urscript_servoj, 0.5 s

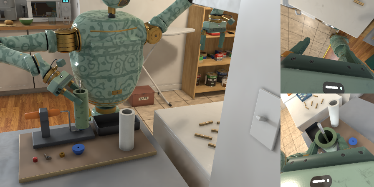R joints 99 95 -93 126 -75 43 -46, 450 -296 181, 51 65 -57, 78 -62 -1, 55. L joints 3 131 14 105 162 -102 53, 411 389 305, 0 0 -100, 0 -100 0, 110. Torso joints 279. Base. Camera 1393 -608 635, -78 48 -40, 51 86 4
servoj([1.7336, 1.6561, -1.6250, 2.2011, -1.3018, 0.7528, -0.8050]) # right
rq_move(127) # right
servoj([0.0598, 2.2876, 0.2504, 1.8389, 2.8324, -1.7735, 0.9176]) # left
rq_move(0) # left
set_torso([0.279])
set_base([0.000, 0.000, 0.0000])

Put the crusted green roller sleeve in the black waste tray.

servoj([1.8171, 1.6398, -1.4466, 2.1900, -1.3430, 0.9798, -0.7161]) # right
rq_move(150) # right
